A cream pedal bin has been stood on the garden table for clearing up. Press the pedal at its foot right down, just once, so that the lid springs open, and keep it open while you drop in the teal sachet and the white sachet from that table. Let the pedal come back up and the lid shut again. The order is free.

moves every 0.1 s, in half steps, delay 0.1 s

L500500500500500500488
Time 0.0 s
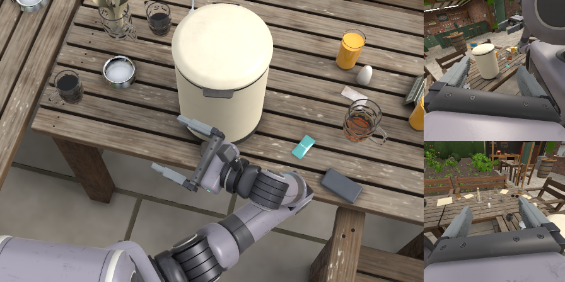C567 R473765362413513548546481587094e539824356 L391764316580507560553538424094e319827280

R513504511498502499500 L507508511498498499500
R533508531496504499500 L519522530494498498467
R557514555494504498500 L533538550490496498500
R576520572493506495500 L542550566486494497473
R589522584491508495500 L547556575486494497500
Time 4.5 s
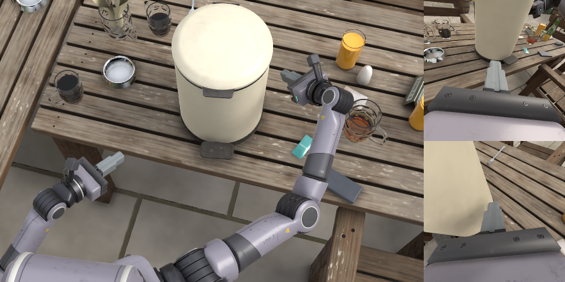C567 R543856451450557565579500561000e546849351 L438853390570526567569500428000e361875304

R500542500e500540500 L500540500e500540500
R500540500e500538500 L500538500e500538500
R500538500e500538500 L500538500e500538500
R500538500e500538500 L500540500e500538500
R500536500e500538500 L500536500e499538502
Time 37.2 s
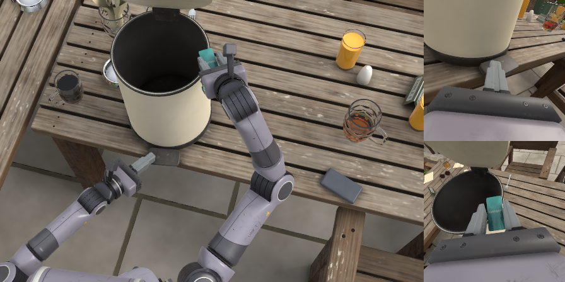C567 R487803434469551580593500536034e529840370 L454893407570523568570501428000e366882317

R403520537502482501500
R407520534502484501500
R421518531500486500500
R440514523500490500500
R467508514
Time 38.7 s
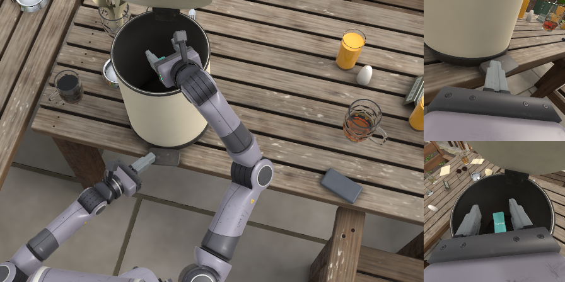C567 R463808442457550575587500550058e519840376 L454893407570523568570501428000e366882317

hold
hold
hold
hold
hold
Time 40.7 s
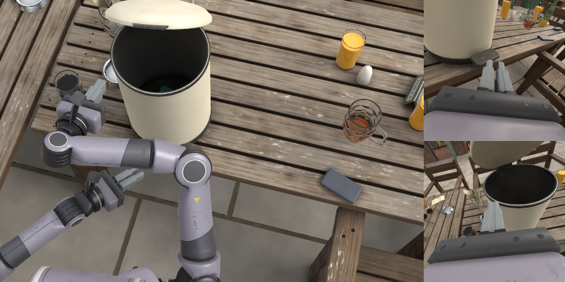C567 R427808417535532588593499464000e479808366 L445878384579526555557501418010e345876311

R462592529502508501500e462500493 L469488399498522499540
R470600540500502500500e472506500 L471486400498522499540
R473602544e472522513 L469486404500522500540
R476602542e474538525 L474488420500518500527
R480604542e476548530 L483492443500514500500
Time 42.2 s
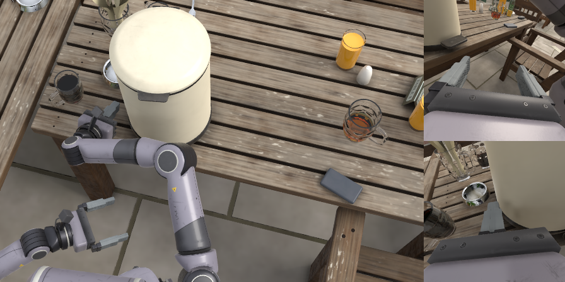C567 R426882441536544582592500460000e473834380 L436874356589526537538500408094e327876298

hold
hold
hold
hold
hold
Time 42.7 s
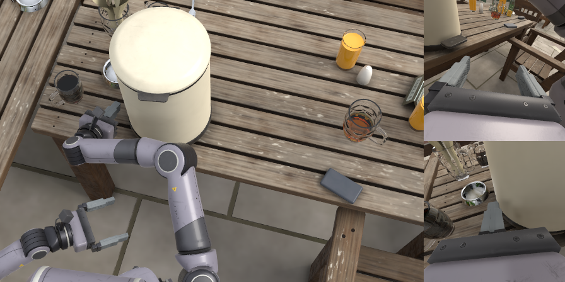C567 R426882441536544582592500460000e473834380 L436874356589526537538500408094e327876298

R499498497
hold
hold
hold
R512498507
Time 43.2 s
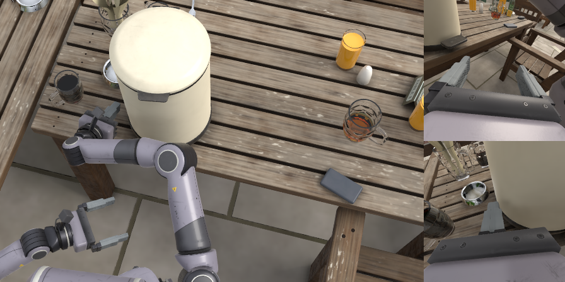C567 R426882441536544582592500460000e473834380 L436874356589526537538500408094e327876298

R525500513
R536500513
R538500507e533490502
R551500506e542488501
R567500508
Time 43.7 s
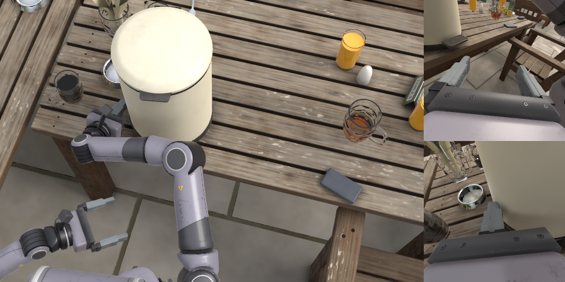C567 R433882443534544583592500462000e480832381 L436874356589526537538500408094e327876298

R573500510
R571500509 L500500500
R571500509
R573500510e566516499
R575500510
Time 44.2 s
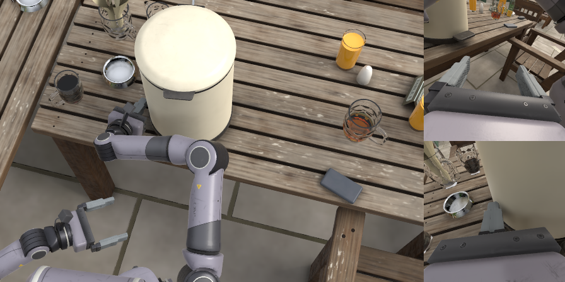C567 R449881445534544583592500462000e496832381 L436874356589526537538500408094e327876298

R571500509
R573500510
R573500510
R567502508
R557502506e548524490
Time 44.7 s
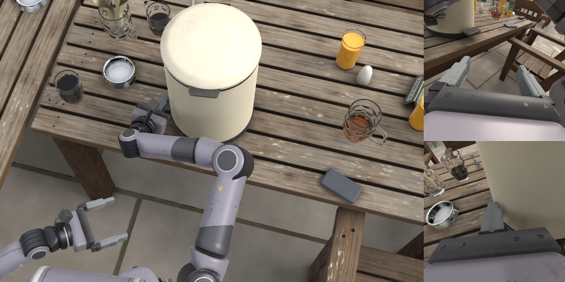C567 R463882446534544583593500462000e510835378 L436874356589526537538500408094e327876298

R539500504
R525500503
hold
hold
hold
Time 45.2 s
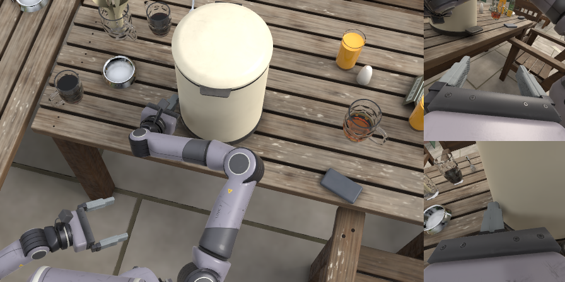C567 R468881447535544583592500461000e514837377 L436874356589526537538500408094e327876298

R487494500
R464486493500502500533
R442476477
R438466460500502500540
R438460449500502500540
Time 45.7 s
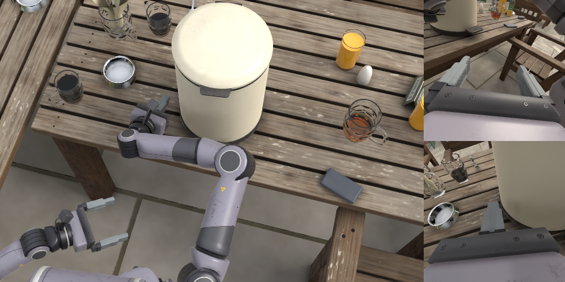C567 R458877442536544582592500460000e506835379 L436874356589526537538500408094e327876298

R442458444500500500540
R455466454500500500540e465474498
R469476467500500500540
R485488484500500500540
R495496496500500500522
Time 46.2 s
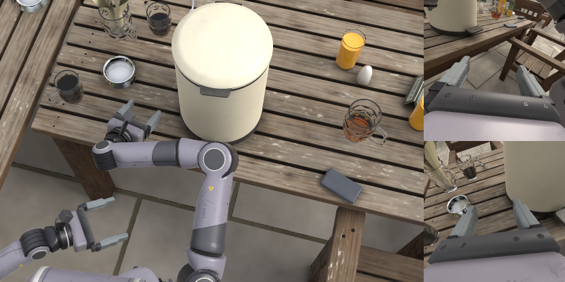C567 R447869432536544582592500460082e498829379 L436874356589526537538500408094e327876298

hold
hold
hold
hold
R500502500
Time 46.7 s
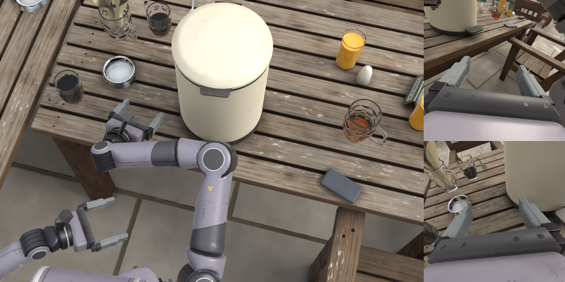C567 R447869432536544582592500460094e498829379 L436874356589526537538500408094e327876298

hold
hold
hold
hold
hold
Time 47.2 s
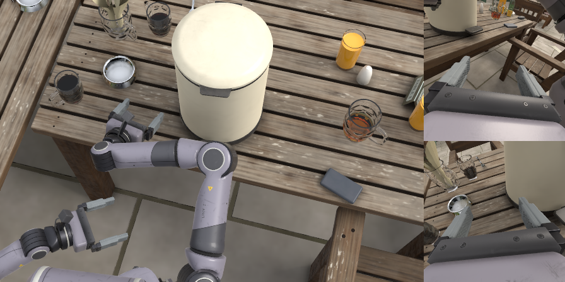C567 R447869432536544582592500460094e498829379 L436874356589526537538500408094e327876298

hold
hold
hold
hold
hold
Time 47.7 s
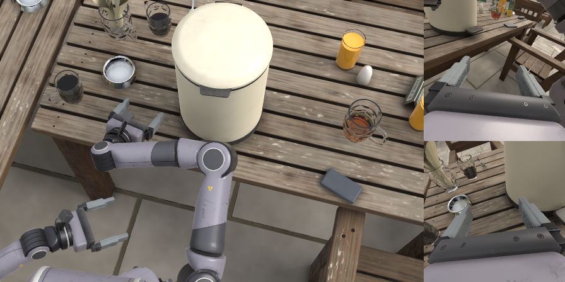C567 R447869432536544582592500460094e498829379 L436874356589526537538500408094e327876298

hold
hold
hold
hold
hold
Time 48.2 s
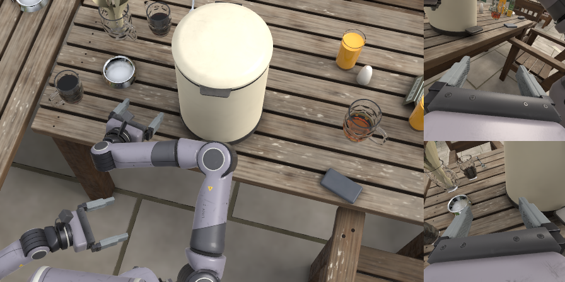C567 R447869432536544582592500460094e498829379 L436874356589526537538500408094e327876298

done
